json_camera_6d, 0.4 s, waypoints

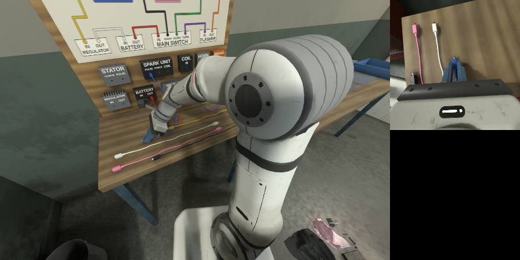R -206 36 563, -58 70 40, -33 -66 67, 11. Base. Camera 1255, 0 -71 -70
{"arm": {"position": [-0.206, 0.036, 0.563], "rotation": [-0.741, -0.261, -0.618, -0.329, -0.661, 0.674], "gripper": 0.011}, "base": [0.000, 0.000, 0.000]}

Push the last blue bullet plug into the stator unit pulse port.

{"arm": {"position": [-0.201, 0.015, 0.552], "rotation": [-0.744, -0.257, -0.617, -0.328, -0.664, 0.672], "gripper": 0.000}, "base": [0.000, 0.000, 0.000]}
